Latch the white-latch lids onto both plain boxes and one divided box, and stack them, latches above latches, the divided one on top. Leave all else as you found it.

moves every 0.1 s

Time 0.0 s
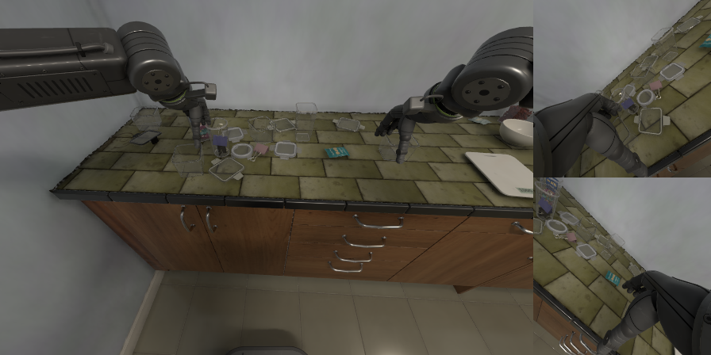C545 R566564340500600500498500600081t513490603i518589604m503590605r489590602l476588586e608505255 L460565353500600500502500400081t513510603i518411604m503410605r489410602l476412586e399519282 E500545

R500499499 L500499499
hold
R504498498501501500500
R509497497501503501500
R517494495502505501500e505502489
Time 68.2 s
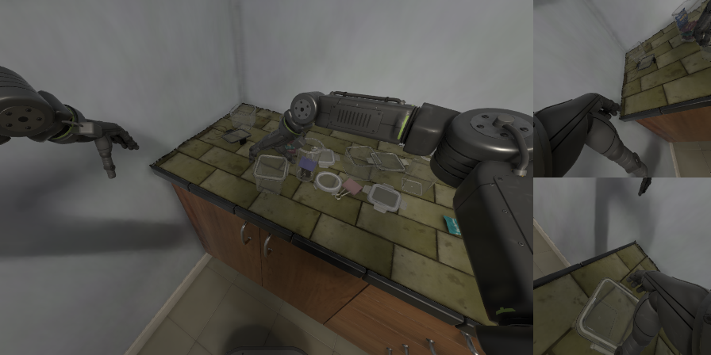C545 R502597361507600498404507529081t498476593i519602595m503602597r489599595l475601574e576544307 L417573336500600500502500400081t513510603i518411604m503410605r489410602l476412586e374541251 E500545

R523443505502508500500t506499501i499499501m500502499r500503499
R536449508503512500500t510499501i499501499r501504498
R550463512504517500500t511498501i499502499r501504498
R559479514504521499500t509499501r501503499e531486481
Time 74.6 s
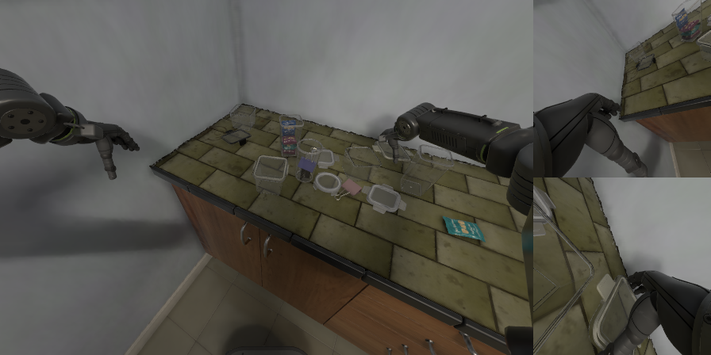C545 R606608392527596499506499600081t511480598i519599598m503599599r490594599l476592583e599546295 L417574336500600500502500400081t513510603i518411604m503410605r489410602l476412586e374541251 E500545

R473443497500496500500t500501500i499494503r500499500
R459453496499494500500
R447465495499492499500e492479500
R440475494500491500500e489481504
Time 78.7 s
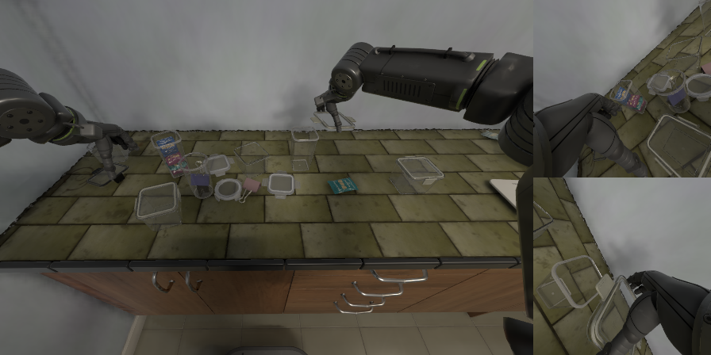C545 R546576386526596507474500597081t512479598i518599599m503598600r490595599l476592583e584527299 L417573336500600500502500400081t513510603i518411604m503410605r489410602l476412586e373541251 E500545

hold
hold
hold
hold
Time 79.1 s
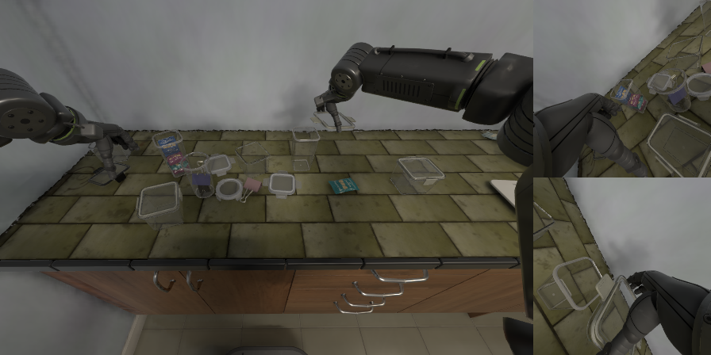C545 R546576387526596507474500597081t512479598i518599599m503598600r490595599l476592583e584527299 L417574336500600500502500400081t513510603i518411604m503410605r489410602l476412586e374541251 E500545

hold
hold
R490500498500498500500
R477500497500497499500
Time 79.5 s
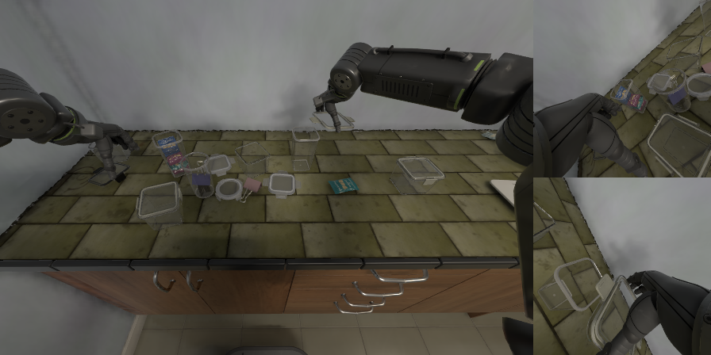C545 R544576387526596507473500596081t512479598i518599599m503598600r490595599l476592583e584527300 L417573336500600500502500400081t513510603i518411604m503410605r489410602l476412586e374541251 E500545

R460501496501494498500
R447501495501493497500
R438502494502491497500e463498512
R435502494502491497500e458498512
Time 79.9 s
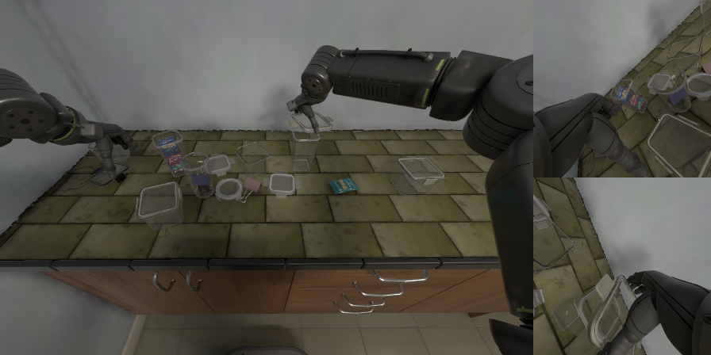C545 R526576385529595511465500594081t512479598i518599599m503598600r490595599l476592583e575527303 L417574336500600500502500400081t513510603i518411604m503410605r489410602l476412586e374541251 E500545

R434502494502490498500e456500511
R435502494502490498500e454502510
R435503494502490498500
R436505494502491498500
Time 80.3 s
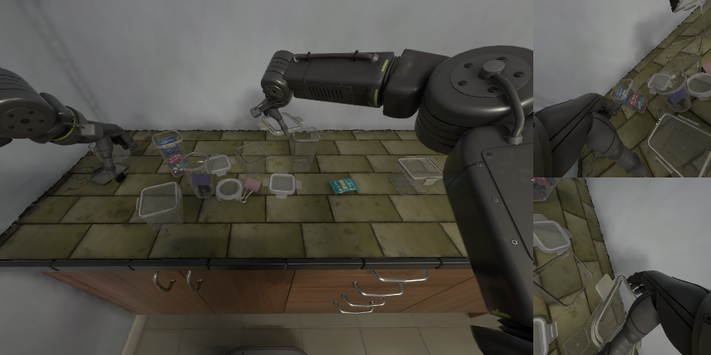C545 R503577384530594516455499589081t512479598i518599599m503598600r490595599l476592583e560527306 L417574336500600500502500400081t513510603i518411604m503410605r489410602l476412586e374541251 E500545

R441512494502491498500
R449520494502492498500
R463530495501494499500
R477535497
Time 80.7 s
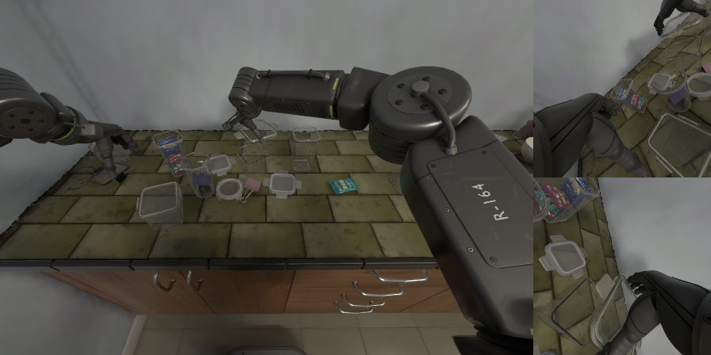C545 R487585382531593520447499585081t512479598i518599599m503598600r490595599l476592583e546532308 L417574336500600500502500400081t513510603i518411604m503410605r489410602l476412586e375541251 E500545

R489533498501498500500
R496526498
R500515498e499514503
Re499508502
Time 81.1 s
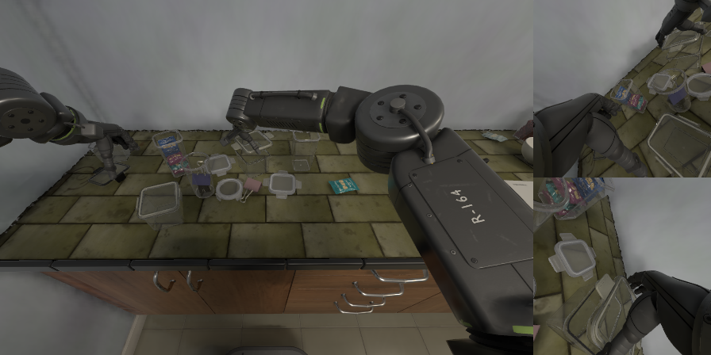C545 R484593382531593521446499584081t512479598i518599599m503598600r490595599l476592583e543538309 L417573336500600500502500400081t513510603i518411604m503410605r489410602l476412586e374541251 E500545

hold
hold
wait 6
R500505497502500499500t499502500i501493503r500499500
R498511496505500498500t499504501i501492503m500497501e498508501
